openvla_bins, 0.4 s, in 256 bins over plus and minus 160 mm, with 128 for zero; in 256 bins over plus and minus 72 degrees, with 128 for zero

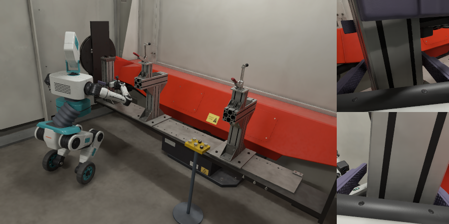R -676 -332 2637, -85 -28 45, 53 -32 79, 128. L -610 -242 2669, 92 -14 37, 39 41 -82, 128. Base. Camera 1043, 7 -91 -41

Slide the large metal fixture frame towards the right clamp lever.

125 130 124 127 127 128 255 125 129 124 128 127 128 255 128 128 128
